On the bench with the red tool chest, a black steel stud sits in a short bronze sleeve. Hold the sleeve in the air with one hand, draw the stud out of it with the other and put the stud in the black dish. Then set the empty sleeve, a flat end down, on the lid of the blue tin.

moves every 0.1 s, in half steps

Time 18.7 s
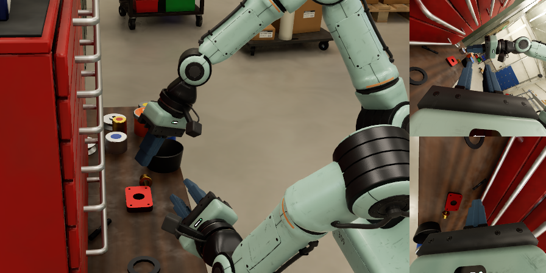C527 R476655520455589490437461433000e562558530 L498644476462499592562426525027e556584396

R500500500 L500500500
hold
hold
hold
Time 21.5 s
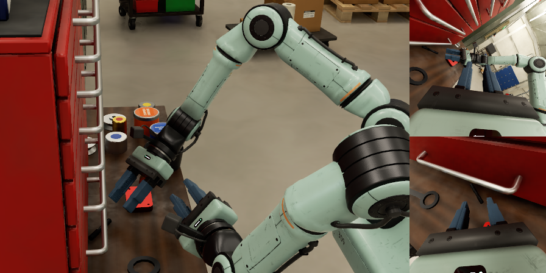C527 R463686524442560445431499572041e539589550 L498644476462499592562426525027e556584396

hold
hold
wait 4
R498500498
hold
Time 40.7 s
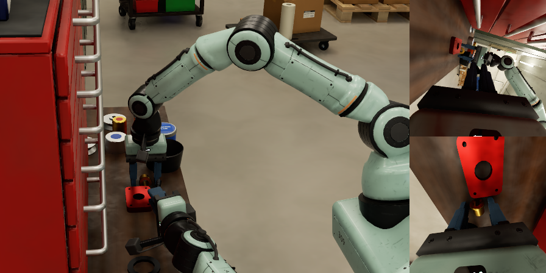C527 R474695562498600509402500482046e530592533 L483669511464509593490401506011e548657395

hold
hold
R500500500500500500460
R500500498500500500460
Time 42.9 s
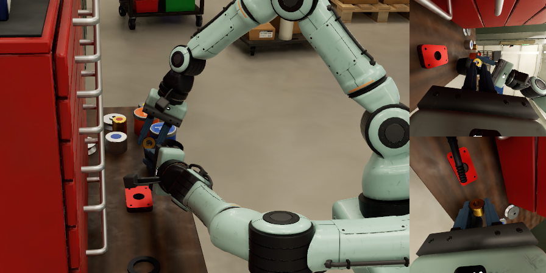C527 R475669565460591493408460507030e552570545 L478660538460521589515405528011e535630420

R503478507492510519500 L490480555486500515500
R501486504495506513500 L492482545489500514500
L493488531
L495492521495498505500
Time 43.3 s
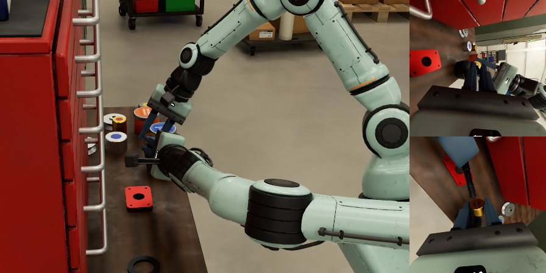C527 R476667566453588491412454511030e556568548 L477658546459523588522409534011e534622430

L495496511497498503500
hold
hold
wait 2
L501502504
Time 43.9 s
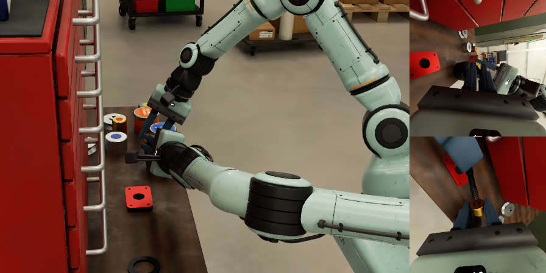C527 R476667566453588491412454511030e556568548 L477657547458523588523409535011e534620432

L500504508
L499506512
L499506512
L499504512
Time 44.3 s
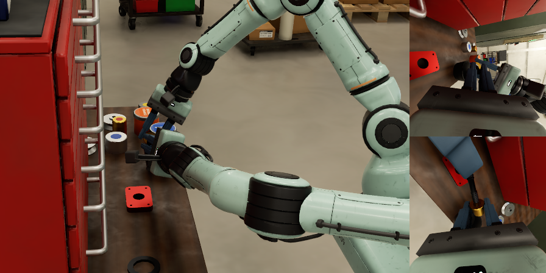C527 R476667566453588491412454511030e556568548 L477658549458523588523409535011e534621434

L499504512
L499504512
L499506514
L499504514
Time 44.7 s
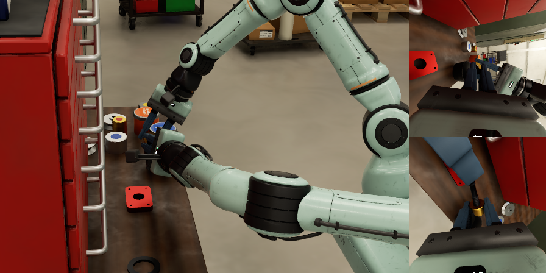C527 R476667566453588491412454511030e556568548 L477659551458523588523409535011e534622436

L499504514
L499504512
L499504512
L499506512
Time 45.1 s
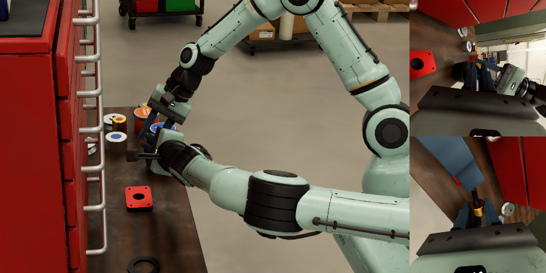C527 R476667566453588491412454511030e556568548 L476660553458523588523409535011e535623438

L499504512
L499504514
L499504514
L499504512
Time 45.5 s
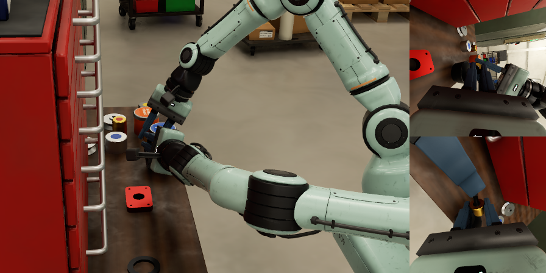C527 R476667566453588491412454511030e556568548 L476661556458523588523409535011e535625441

L499506512
L499504512
L501504513
L500502508
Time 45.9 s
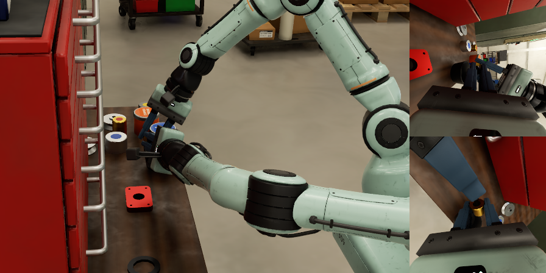C527 R476667566453588491412454511030e556568548 L476661558458523588523409535011e535626443

hold
hold
hold
L499498496
L500496492
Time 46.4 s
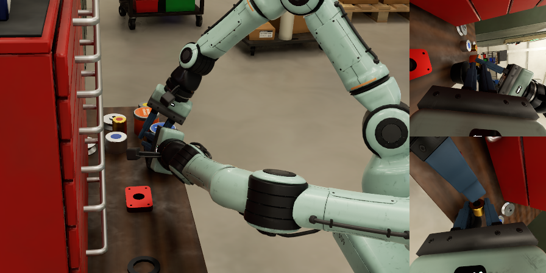C527 R476667566453588491412454511030e556568548 L476661558458523588523409535011e535626444

L500492482
L502490472
L503486460
R500498502 L504482452
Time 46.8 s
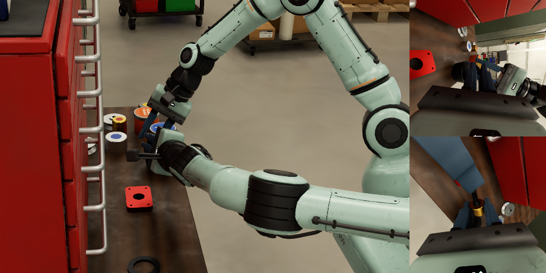C527 R476667566453588491412454511030e556568548 L476660553458523588523409535011e535624439

R500498508496504501500 L506482454495502505500
R500496518493510505500 L511486468487504514500
R500494537486518507500 L517498498479506522500
R502490558479526512500 L519508527473508529500
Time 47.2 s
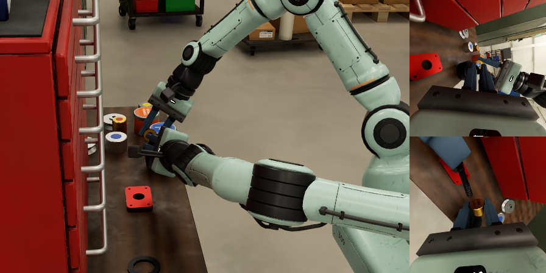C527 R476666570450586490414453519030e557569549 L478658548458527587531415542011e535616435

R501486572472534514500 L521516545468508532500
R501486578469538518500 L519516553466508534500
R500486576469540518500 L519516555466508534500e537440602
R502488574468542518500 L517516553468508536500e545448606
